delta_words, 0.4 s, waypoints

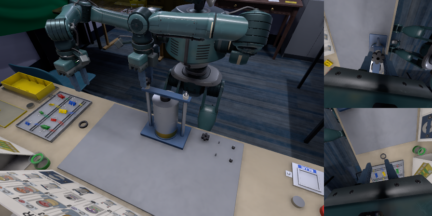R -316 426 565, 0 100 -1, -41 -1 -91, 38. L -63 397 544, 0 100 -1, 52 0 86, 31. Base. Camera 672, -1 70 71, 100 2 0

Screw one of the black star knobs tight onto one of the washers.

R right 0 L left 1 cw 52 close 30 B500500500
